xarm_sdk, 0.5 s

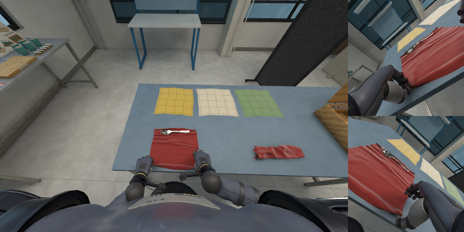R 288 -122 43, 5 0 -100, 100 -2 5, 66, tips 15 4 124, 21 86 125, 4 85 125, -12 85 122, -27 91 108. L 283 132 19, 21 0 -98, -98 2 -21, 0, tips 15 -43 122, 21 -56 125, 4 -55 124, -13 -52 122, -28 -54 109. Base. Head 0 54. Camera 123 0 716, 58 0 -81, 0 -100 0
right.set_servo_cartesian([288.2, -121.6, 43.0, 177.3, -0.2, 89.1])
right.set_gripper_position(587)
right.move_thumb(15.4, 4.4, 124.5)
right.move_index(20.7, 85.9, 125.4)
right.move_middle(4.4, 85.4, 125.4)
right.move_ring(-12.5, 85.5, 121.5)
right.move_little(-27.4, 91.2, 108.3)
left.set_servo_cartesian([283.3, 131.7, 19.0, -168.0, 0.0, -91.1])
left.set_gripper_position(0)
left.move_thumb(15.5, -42.6, 122.3)
left.move_index(20.7, -55.9, 124.8)
left.move_middle(4.1, -55.5, 124.3)
left.move_ring(-12.8, -52.1, 121.8)
left.move_little(-27.9, -54.1, 109.4)
base.move(0.0, 0.0, 0.0)
head.move(0.0, 54.3)

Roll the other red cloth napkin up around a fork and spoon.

right.set_servo_cartesian([283.6, -123.7, 22.2, 176.6, -0.2, 89.1])
right.set_gripper_position(359)
right.move_thumb(15.3, 16.1, 124.6)
right.move_index(20.7, 73.7, 125.6)
right.move_middle(4.4, 72.5, 125.4)
right.move_ring(-12.5, 72.6, 121.6)
right.move_little(-27.3, 74.2, 109.6)
left.set_servo_cartesian([283.5, 131.8, 19.2, -168.0, 0.0, -91.1])
left.move_thumb(16.0, -48.2, 120.0)
left.move_index(20.3, -50.2, 122.8)
left.move_middle(4.2, -53.8, 123.6)
left.move_little(-27.8, -54.0, 109.4)
head.move(-0.1, 54.3)
